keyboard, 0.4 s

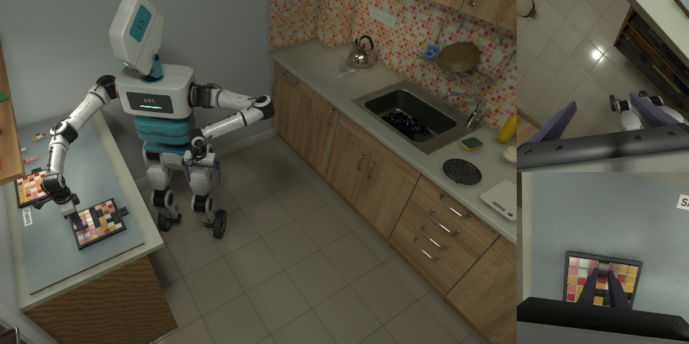R -748 1196 855, 0 100 0, -54 0 84, 23. L -241 1150 1059, 0 100 0, -99 0 15, 128. Base. Camera 1256, 1 72 70, 100 -1 0

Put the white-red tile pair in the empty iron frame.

R> f10 x9
